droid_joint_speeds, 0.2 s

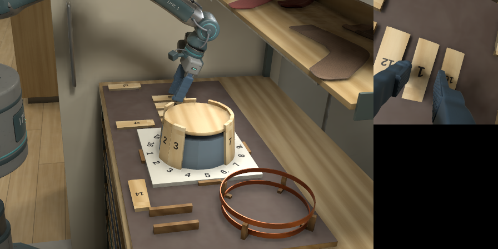R joints -5 63 62 8 76 -3, 652 92 60, -36 10 -93, -7 99 13, 40. Torso joints 247. Base. Camera 437 -1362 701, 16 87 -46, 99 -15 5

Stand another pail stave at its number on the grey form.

[0.01, 0.01, -0.01, 0.00, 0.00, -0.01, 0.55, 0.000, 0.000, 0.000, 0.00]
